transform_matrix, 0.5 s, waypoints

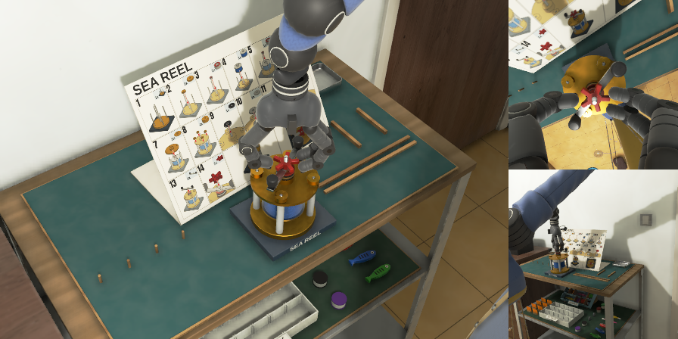R 619 -45 171, 0 0 -100, -63 -78 0, 44, tips 0 -34 159, 15 33 160, -15 32 160. Base. Camera 54 594 1039, 49 -49 -72, -70 -72 1
matrix: 0.777 -0.629 0.002 0.619 -0.629 -0.777 0.004 -0.045 -0.001 -0.004 -1.000 0.171; gripper: 0.044; thumb: 0.000 -0.034 0.159; index: 0.015 0.033 0.160; middle: -0.015 0.032 0.160
base: 0.000 0.000 0.000

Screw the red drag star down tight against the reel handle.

matrix: 0.777 -0.630 0.002 0.620 -0.630 -0.777 0.004 -0.044 -0.001 -0.005 -1.000 0.171; gripper: 0.032; thumb: 0.000 -0.026 0.159; middle: -0.015 0.023 0.160
